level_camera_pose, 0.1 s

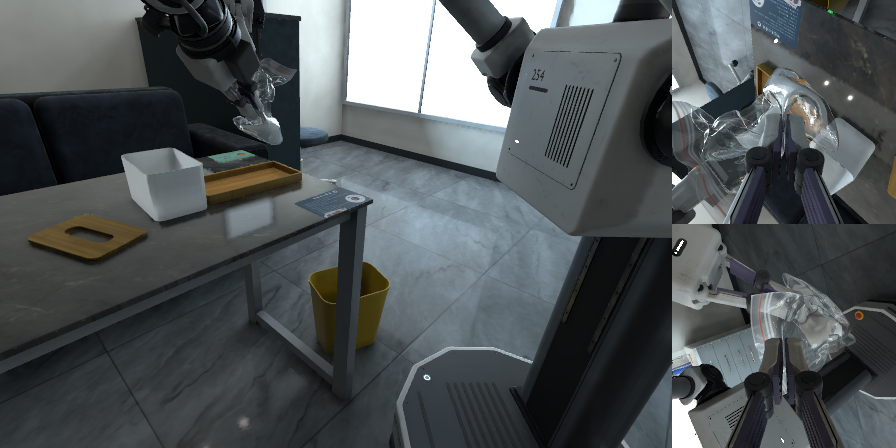R -138 26 611, 30 64 -70, -25 77 59, 2. L -124 85 546, 14 68 72, -48 68 -55, 2. Camera 1096, 2 45 89, 100 -4 0
R465507403530564430475577559002 L469521387514568572452568445002

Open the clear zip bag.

R465505404531564429475577559000 L469522386514569571453568444000
